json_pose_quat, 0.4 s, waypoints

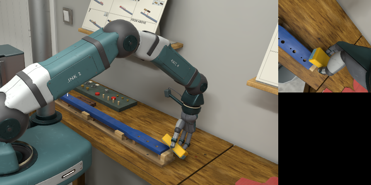R 130 554 926, 3 -67 -74, -6 74 -67, 43, tips 10 19 123, 21 75 125, 4 79 125. Base. Camera 722 -249 1547, -64 66 -39, 70 71 5
{"arm": {"position": [0.130, 0.554, 0.926], "rotation": [0.003, -0.032, 0.933, -0.357], "gripper": 0.043, "thumb": [0.010, 0.019, 0.123], "index": [0.021, 0.075, 0.125], "middle": [0.004, 0.079, 0.125]}, "base": [0.000, 0.000, 0.000]}

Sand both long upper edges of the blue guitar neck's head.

{"arm": {"position": [0.122, 0.549, 0.922], "rotation": [0.005, -0.037, 0.933, -0.358], "gripper": 0.028, "thumb": [0.016, 0.052, 0.114], "index": [0.020, 0.052, 0.119], "middle": [0.004, 0.068, 0.123]}, "base": [0.000, 0.000, -0.001]}
